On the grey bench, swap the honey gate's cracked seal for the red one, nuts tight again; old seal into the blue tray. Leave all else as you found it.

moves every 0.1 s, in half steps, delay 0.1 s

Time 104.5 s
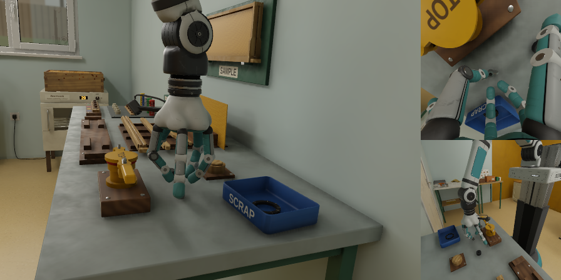C514 R489554393500600500593500537027t500479646i611464631m513517646r487517646l388463630e446404364

R500498498
hold
hold
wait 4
R498510496500504500500t500501500i501499499m499499500r501500500
R496522496t500505498i500500499m497496498r503497498l501501501
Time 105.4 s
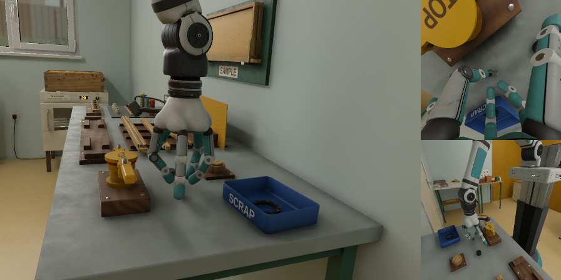C514 R489556393500600500594500535026t500479646i611464631m513517646r488517646l388463630e446405364

R498526498500506500500t500501500i501499498m499499500r501499500l500500499
R500524498500508500500r500500501
R498518496502506500500m501502501
R500512498502504500500
Ri501500500l500500501
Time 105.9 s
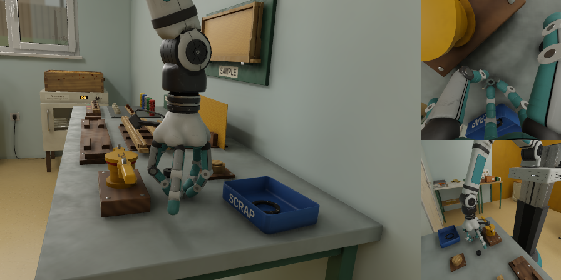C514 R489562393500600500595500530024t500480646i612463629m512516646r488517647l388463629e448410365

hold
Rl500500501
hold
Rt500501500m499499500r501498499
Rt500504500m497496500r503495499
Rr503495500
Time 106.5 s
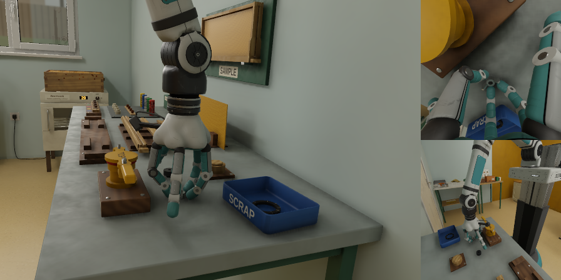C514 R489562394500600500595500530022t500481646i613463629m512516647r489515646l388463630e448410365

Rt500504500m497496500r503496500l499500499
Rt500504500m497496500r503496500
Rt500505500m497496500r504496500
Rt500499500m497496500r501500500
Rt500503498m498498498r502497498l499500499
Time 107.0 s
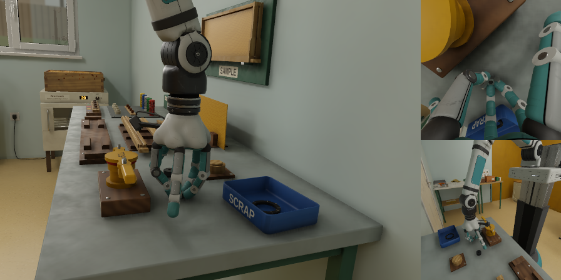C514 R489562394500600500595500530014t500484647i613463629m508511648r491512648l389464631e448410365

R498500496t500507496i497501503m497496496r504495496l501500501
Rt500508496i493502506l505502504
Ri493503506r503496497l507502506
R500488498t500506497i493502506r503495497l507502506
R500478498i494502505l506502505
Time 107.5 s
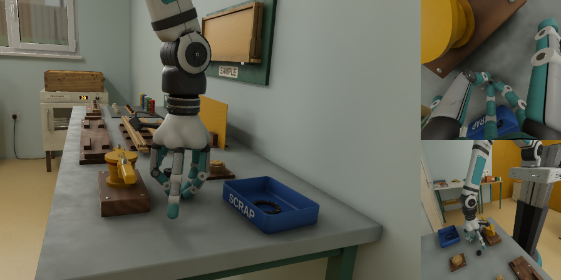C514 R489561393500600500595500530012t500485647i606466635m508511646r492511647l395466636e447409365

R500466498i494502505m498496498
R500456498i496502503
R500444498
R496434496500496500500
R491424493500478500500
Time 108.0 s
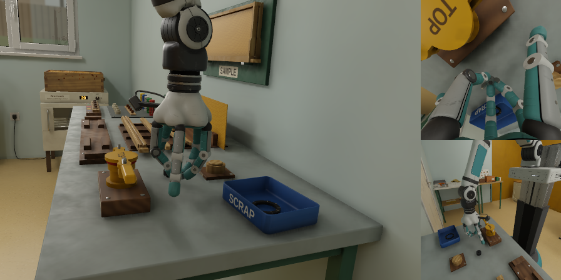C514 R488546393500600500594500534012t500485647i598469641m508511646r492511647l399467639e444399362

R485420488500456500500
R469426479500434500500
R454440471500416500500t500507496i502499498m497495497r503494496l501500501
R441462462498410500500t500508496r503493496
R435482457498408500500t500509495m497494497
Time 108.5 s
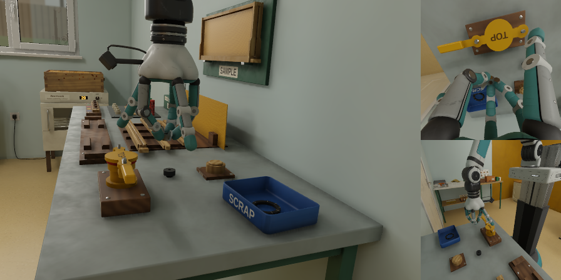C514 R477531386501600500549500587012t500485646i596469643m508511646r492511646l400467640e434382356

R437498459500408502500t500508495r504493496
R446506464500408502500
R461516474500408500500
R476526485500410500500
R489526491500424500500
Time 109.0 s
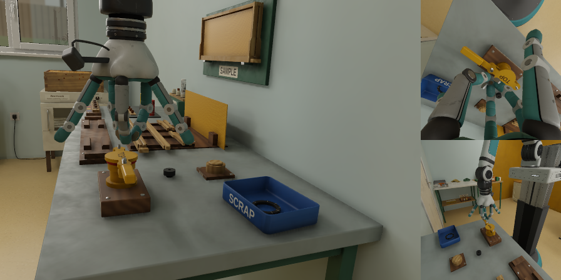C514 R466535380500600500466500594012t500485646i595469643m508511646r492511646l400467640e432379355

R497518494500444500500
R500508496500470500500
hold
Rt500507497m498495498r503494497l501500500
Rt500505497m499496498r503495497
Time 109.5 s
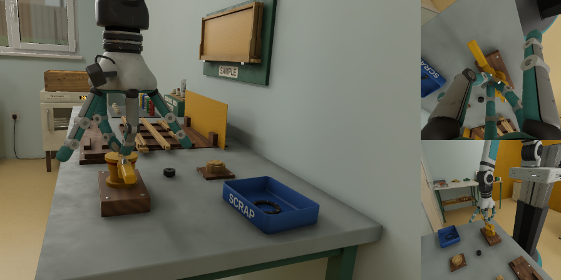C514 R466537379500600500449500586012t500485646i595469643m508511646r492511647l401468640e433381356

R500498498500500500500l501500500
Rt500506497l503501502
Rm498497498l505502503
hold
hold
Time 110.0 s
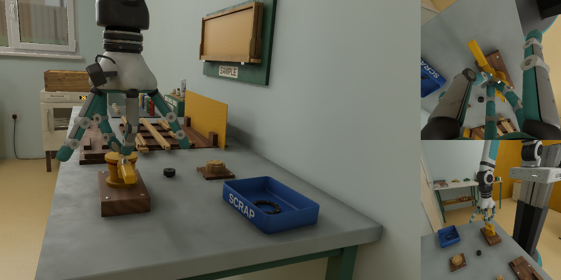C514 R466537379500600500449500586012t500485646i595469643m508511646r492511646l406469643e433381356

R498502498
R498508498
R500508498i505498496r502495497l502501501
R500506498
R500506496
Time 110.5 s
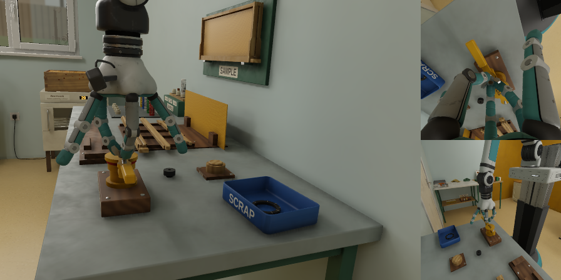C514 R466539379500600500449500586012t500485646i595469643m508511646r491511646l408470644e434382357

R498504496
R500502498
hold
hold
R498498496
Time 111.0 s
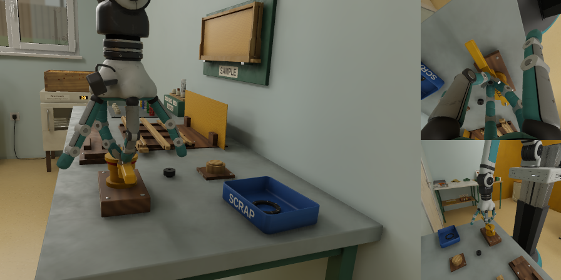C514 R466540379500600500449500586012t500485646i595469643m508511646r491511646l409470644e434383357

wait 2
Rt500507497m498495498r504495497l502500501
Rt500508496m498495497r505494496
Ri505499497m498494497
hold
R500496496500502500500r505493496l501501500
R498496496500516500500
R498498498500536500500
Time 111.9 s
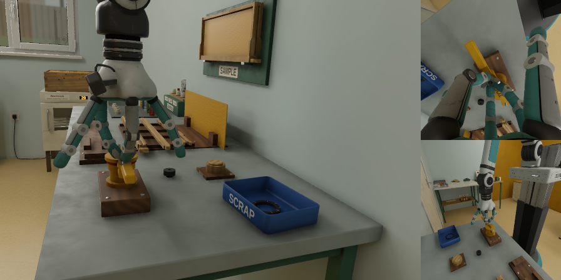C514 R466540379500600500456500590012t500485646i600468640m508511646r491511647l411471645e434383357

R498498498500566500500
R498498498500590500500
R498498498500602500500m495496497l501500500
R500498496500604500500
R500498496500604500500m494498497
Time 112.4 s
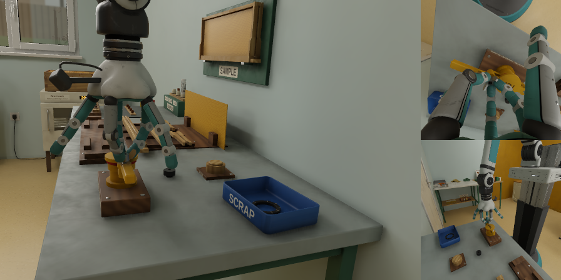C514 R466540380500600500541500591012t500486646i600468640m509509646r492512647l411471645e434383357

R500498496500604500500
R500498496500592500500
R498498498502566500500r503491495
R498498498502538500500
R500498496500516500500
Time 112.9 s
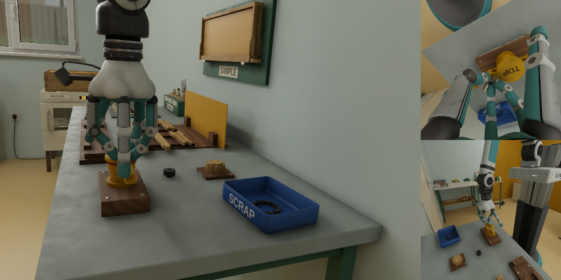C514 R466540380500600501586500550012t500486646i600468640m509510646r492512647l412471645e434383357

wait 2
R498496496t500506497m495498498r503492496
Rt500502499m498499499r501497499
Rt500499500m501500500r500500499
Rr500500499
Rt500499500m500501500r499500500
R500496498t500499500r499500500
R506494503t500497500i502499499m501503500r498502500l497499499
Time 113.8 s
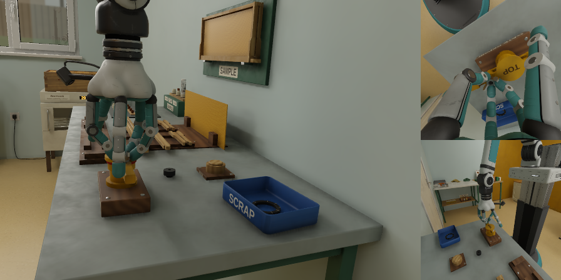C514 R466540380500600500587500549016t500485646i600468640m510512647r491514647l412471645e434383357

R511494511t500493500i505498496m504506499r496505499l491497496
R511498523t500490500m505509500r494507500l484495491
R508498531t500488499i510497492m506510500r493508500l484495490
R513498529t500490499i509497492r495506500l487496491
R525498521t500494500l490497492
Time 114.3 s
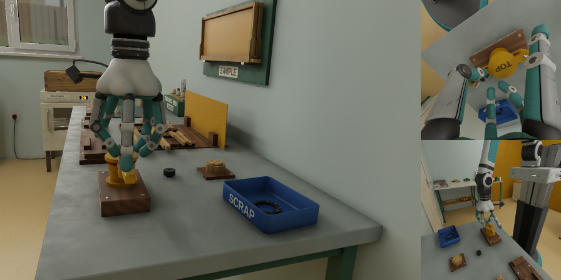C514 R468539385500600500587500549038t500471646i605466636m515521646r485521647l396466637e434384360

R533498508
R534498494i503499498l496499496
R528500479t500504499
R520500466t500504499i504499497
R507500455t500502500i505498495l499499499
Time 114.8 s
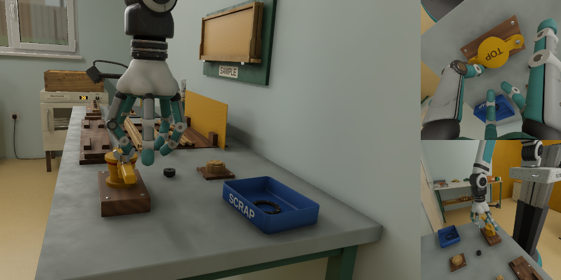C514 R476540386500600500588500548043t500469646i609465633m517524646r483524646l388464630e437386358

R489498459t500502500
R474498469t500500501
R466500480i503499497
R461502496t500497502
R465500512t500496502
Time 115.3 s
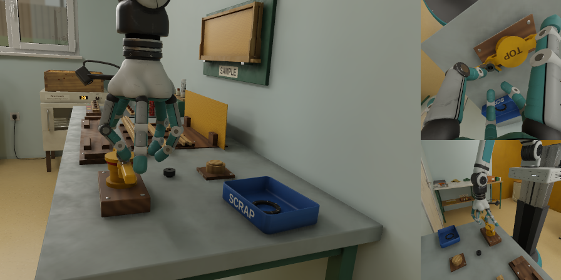C514 R471540378500600500587500549041t500473646i611464631m517524646r483524646l387463629e436384356

R477498525
R489498531t500497501
R506498532
R519498526
R530498515
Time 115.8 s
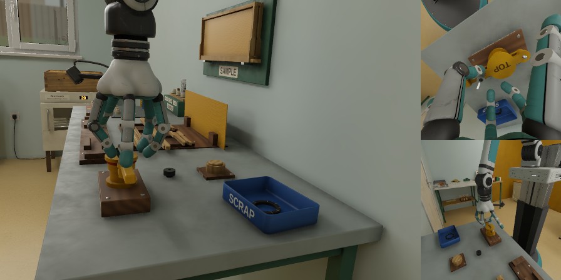C514 R469540386500600500587500549044t500468648i611464631m517524646r483524646l387463629e434385360

R534500502t500502499
R533500486t500503499
R525498473t500504498
R512498460t500503499
R497498458
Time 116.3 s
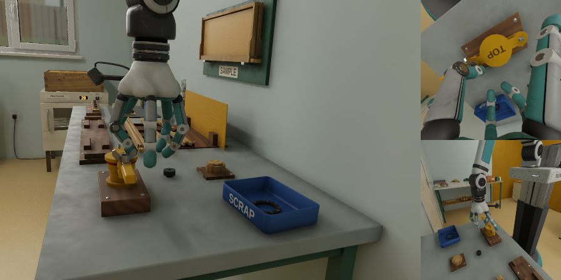C514 R476540383500600500588500548042t500472646i611464631m517524646r483524646l387463629e438386357

R482498464
R469500473t500498501
R462502488t500496501
R462500504
R472498521t500496501
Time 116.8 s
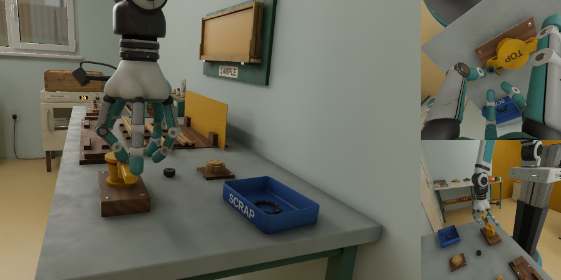C514 R470540379500600500587500549041t500472646i611464631m517524646r483524646l387463629e436384356

R483498530t500496501
R498500532t500497501
R513500529
R526498519t500501500
R533498508
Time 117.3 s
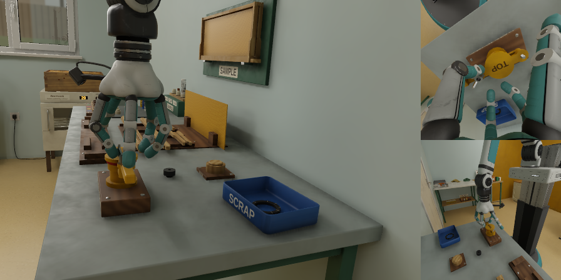C514 R470540387500600500587500549045t500467648i611464631m517524646r483524646l387463629e435386360

R533498492t500504499
R530498479
R518500464t500504499
R505500457
R488498461t500502500
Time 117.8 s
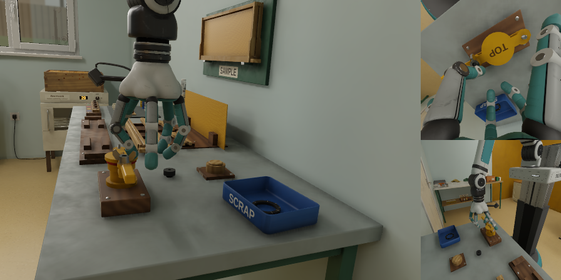C514 R477540382500600500588500548041t500472646i611464631m517524646r483524646l387463629e438386357

R474500469
R464500484t500498501
R461500496t500496501
R467500514t500495501
R477500525t500495501
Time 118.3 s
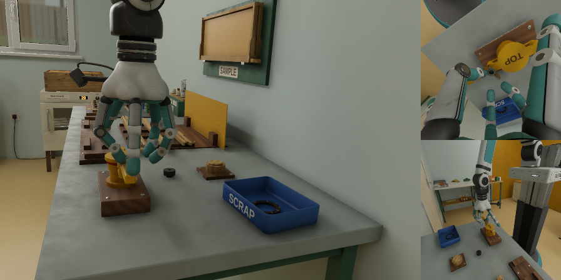C514 R470540379500600500587500549041t500473646i611464631m517524646r483524646l387463629e436384357

R491498531t500496501
R506498532
R521498524
R530498515t500501500
R534498500t500503499
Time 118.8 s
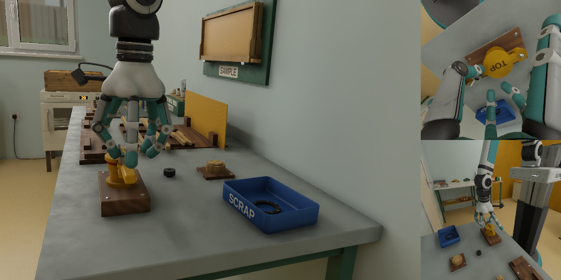C514 R471541387500600500587500549045t500466648i611464631m517524646r483524646l387463629e435386360

R533500486t500504499
R523500471t500505499
R513500458t500503499
R495498458
R480498464
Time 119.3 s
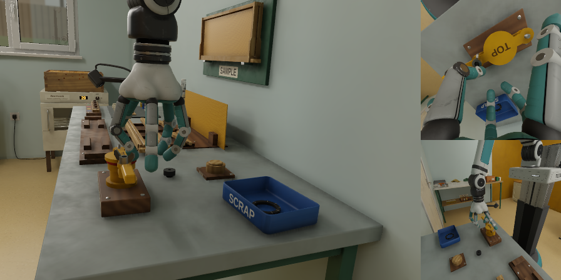C514 R476541381500600500588500548041t500473646i612464630m517524646r483524646l387463629e438386356

R467500476
R462500488t500497501
R464500506t500496502
R470498517t500496502
R477494507t500496502
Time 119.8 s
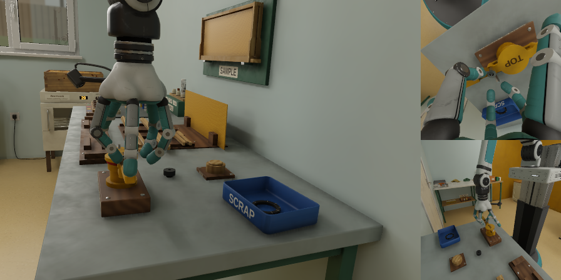C514 R469541380500600500587500549041t500472646i612464630m517524646r483524646l387463629e435384358

R483488490500494500500t500497501
R491490489500462500500t500499500
R497496492500426500500t500501499
R500498496500410500500
R500498498500408500500
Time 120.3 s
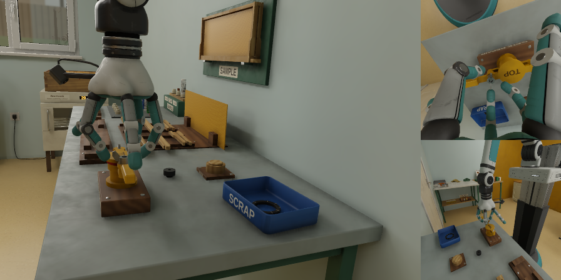C514 R466539379500600500563500578043t500470647i612464630m517524646r483524646l387463629e434382357

R500498498500408500500t500501500
R500498498500410500500
R500498498500432500500
R500498498502460500500
R500500496502482500500
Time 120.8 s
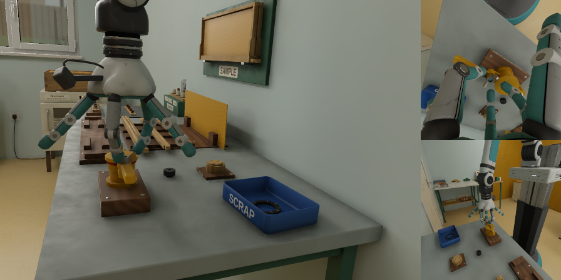C514 R466539380500600500490500600042t500471647i612464630m517524646r483524646l387463629e434382357

R500500496500494500500
hold
hold
R498498498
hold
hold
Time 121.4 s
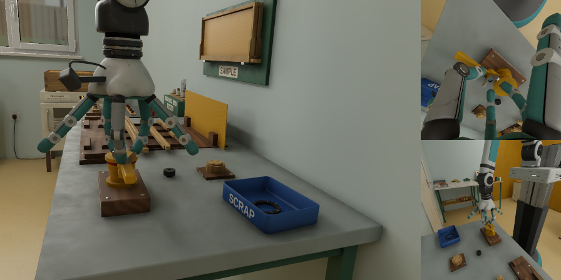C514 R466539379500600500488500599042t500471647i612464630m517524646r483524646l387463629e434382357

R498500498500504500500t500502500i501500499m499499500r501499500
R498500498500508500500t500505500m497496500r503496500
R498502498500510500500t500509500m495493500r505493500
R496502496500508500500t500505500i502499498m494492500r506492500
R496502496500506500500t500505500m497496500r503496500
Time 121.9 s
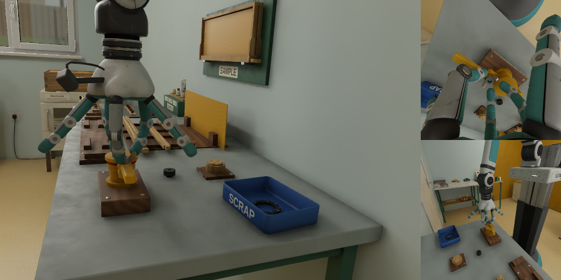C514 R465540380500600500494500600029t500478647i611464631m513518647r487518647l387463629e434383358

R496502498500506500500t500501500m500499500r501499500
R498502500500522500500t500509496i500500499m496495497r504495497l502501502
R500500500502542500500t500501500i501500499m499499500r501499500l499500500
R500498498502560500500t500504498i500500499m497496498r503496498l500500501
R500496498500570500500t500509495i499500500m495492495r506492495l505502504
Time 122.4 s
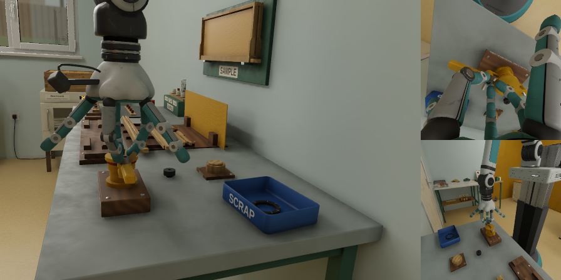C514 R465541380500600500531500595018t500483645i610464632m510514645r490514645l388463630e434383358

R500498500500572500500t500518489i496501503m490486490r510486490l506502506
R502498500500572500500t500513492i495502504m493490493r507490493l506502505
R502498500500572500500t500506497i496501503m498498499r503495497l506502505
R500500500500572500500t500503499i498501501m499501501r502496498l506502505
R500500500500572500500t500501500i499500500m500503502r500498499l506502505
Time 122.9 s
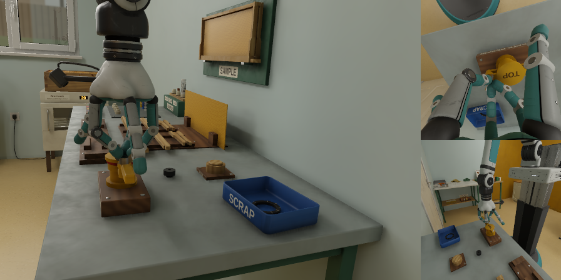C514 R466540380500600500584500554005t500490642i599468641m507507642r494511643l397466637e434383358

R502500500500574500500m499502501r500497499l506502504
R502500500500574500500i502499499l504501503
R502500500502572500500t500501500i503499498m499501501r498496500
R502500502502564500500t500499501m499502501r497497500l503501501
R502500502500556500500m499503501l500500499
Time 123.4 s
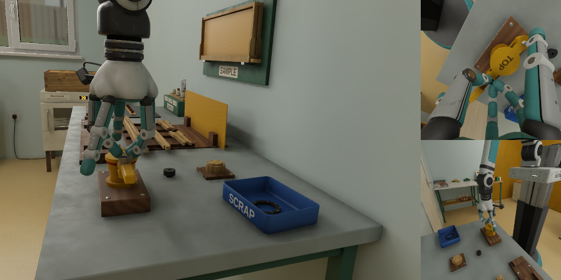C514 R466540380499600500600501498008t500489643i599468641m509508643r497513644l401468641e435383358

R502502502500546498500t500497502i502500499m499503501r495498501l498500499
R502502502500536498500t500497502i503499498m499504502r493498502l501500500
R502502504502526500500t500497502i504499497m499504502r493498502l501500500
R502502504502518500500t500497502i505498496m499503501l494498496
R502502504500512498500t500497502i506498495r491497502l489497492
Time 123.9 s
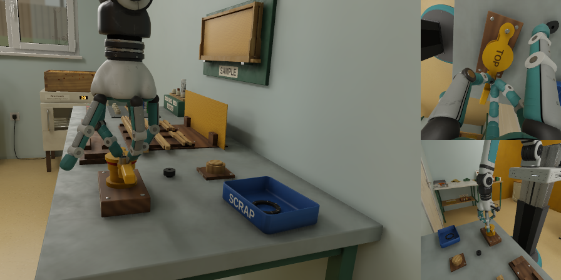C514 R466540379499600500595501468014t500487644i602467639m511511646r499516644l404469643e435383357

Rt500497502m499503500r491498502l487496490
Rt500497502i506498495l491497493
Ri506498495r491498502
R500502500502500500500l495498496
Ri504499496
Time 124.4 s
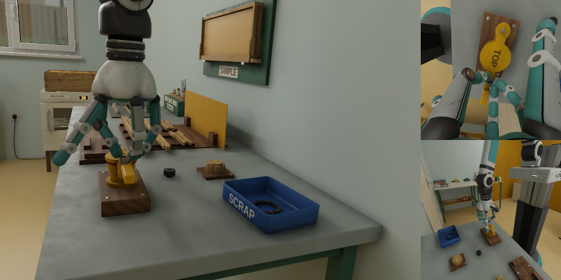C514 R466540380500600500594500466017t500484646i609465633m511513646r498516644l391464633e435383358

hold
Rl498500498
Rt500499500i503499497
hold
R500498498500500500500
hold
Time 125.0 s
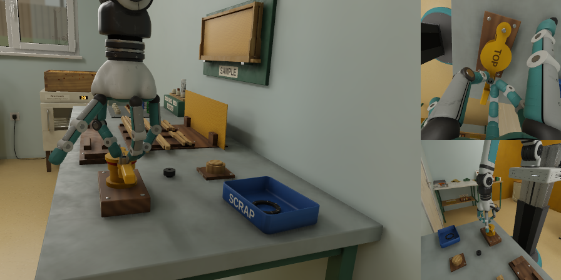C514 R466540380499600500594500467018t500482646i607465634m512513646r498516644l389464631e435383357

hold
hold
hold
R500498498500500500500
hold
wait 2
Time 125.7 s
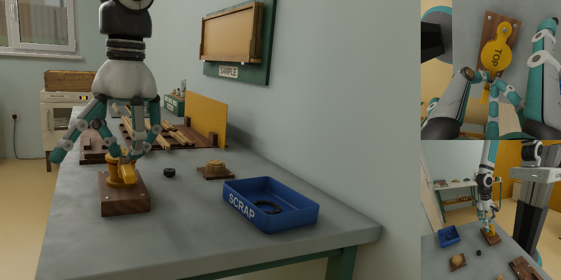C514 R466540380499600499595500468018t500482646i607465634m512513646r498515644l389464631e435383357

R500500500502484498500m499501500r493500502l501500500
R500500502502466498500t500498500i506498494m500503500r492501502l500499500
R500498502502458500500t500494501i507498494m502506501r490504502l499499499
R500496500502458500500t500492501m504507501r491507502l498499498
R498486496500474500500t500493500i504499496r492505501
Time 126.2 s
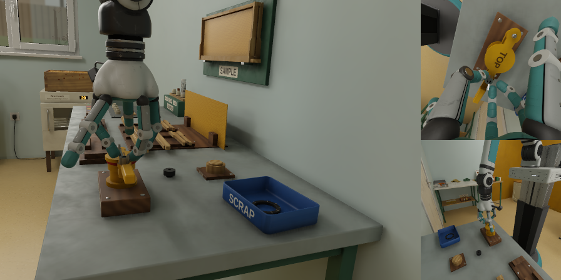C514 R467540380500600500600500496027t500477647i611464631m513518646r489518646l388463630e434383357

R497472494
R498460500t500499500i502499498
R501456510l499500500
R509468529
R517486544i501499498
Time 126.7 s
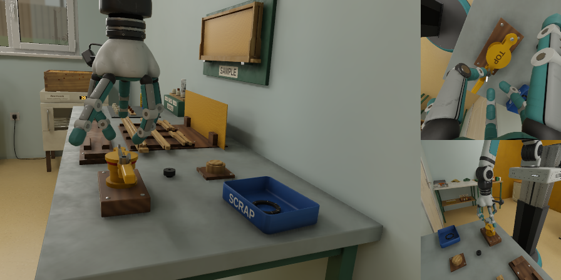C514 R468531385500600500600500500036t500474647i613463629m515521647r485521647l387463629e430378356

R515496547
R512498537
R506498517
Ri501500500
hold
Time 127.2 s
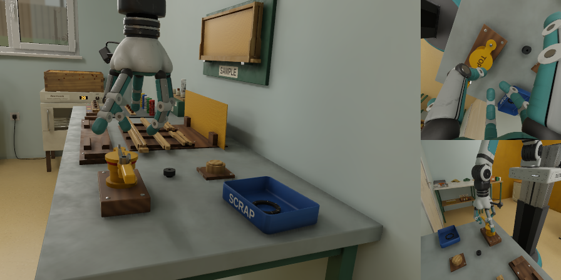C514 R470531392500600500600500500036t500474647i613463629m515521647r485521647l387463629e430380359

hold
Rt500499500m501501500
Rt500491503i496502504m506508503r495508503l504501503
Rt500470506i487504510m518524506r483524506l512504510
Rt500452504i478507515m530541503r470541503l521507515
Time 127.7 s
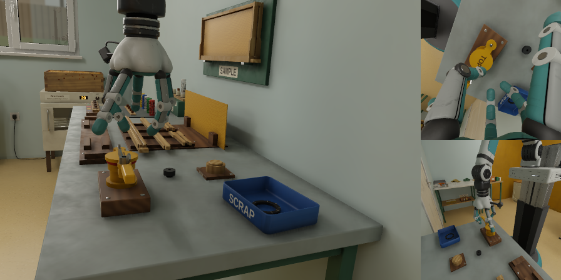C514 R470531392500600500600500500069t500457652i606465635m525534652r476534652l393465634e430380359

Rt500449498i477508514m532544497r468544497l523508514
Rt500463494i483506509m523532494r476532494
Rt500480494
Rt500492497
hold
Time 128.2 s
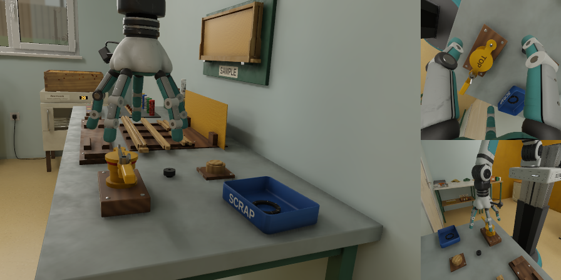C514 R470531392500600500600500500158t500410647i586472646m552572647r447572647l413472646e430380359

hold
R500498502500488500500t500509500i497501500m499498499r502498499l504501500
R503500510500476500500t500513500i494502500m497495499r504495499l507502500
R506500515502466500500t500512500i491503500m495493500r506493500l509503500
R508500519502458500500t500508500i490503500m494492500r506492500l510503500
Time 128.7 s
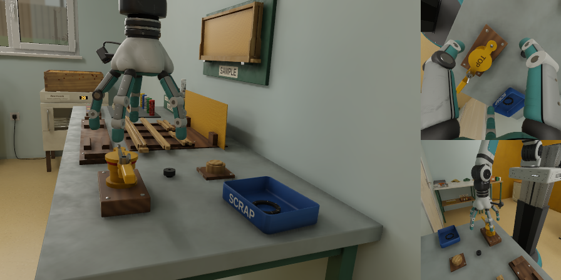C514 R471531394500600500599500516148t500422647i580474647m549568647r451567647l420474647e430381360

R509500525500454500500t500506500i490503500m494492500r506492500l510503500
R512498531500452500500i490503500m493491500r506491500l510503500
R512498537500452500500t500504500i489503500m493491500r507491500l511503500
R515500543500454500500t500504500i489503500m493491500r507491500l511504500
R518502548500454500500t500506500i489504500m493490500r507490500l511504500
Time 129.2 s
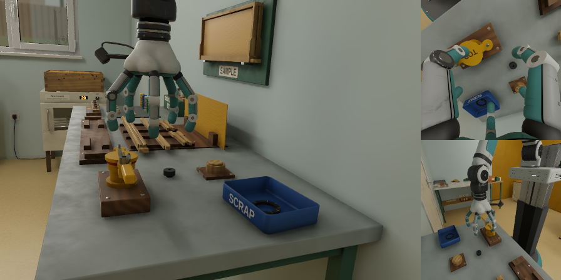C514 R475531405500600500579500561119t500430647i563479647m539553647r461553647l437480647e431385365

R518506550502454500500t500507500i489504500m493490500r507490500l511504500
R516514551502454500500t500507500i489504500m493490500r507490500l512504500
R515524547500454500500t500508500i489504500m493491500r507490500l512504500
R514534539500454500500t500508500i489504500m493491500r507490500l511504500
R509542529502454500500t500509500i489504500m493490500r507490500l511503500
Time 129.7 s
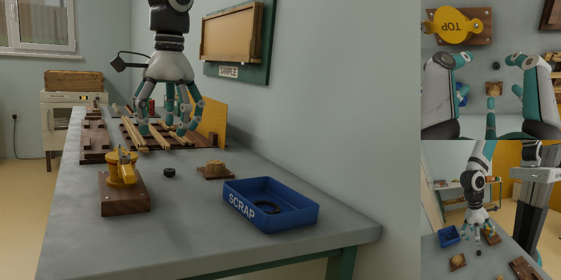C514 R479537418499600499549501587091t500440647i549485647m530541647r470541647l452485647e433396372

R506544517502454500500t500509500i488503500m493490500r507490500l511503500
R503544508502454498500t500510500i488503500m493490500r507490500l512503500
R500538500502454498500t500510500i488504500m493490500r507490500l511504500
R500532498502454500500t500511500i489504500m493491500r507491500l511504500
R500526498500454500500t500511500i495502500m497495500r503496500l505502500
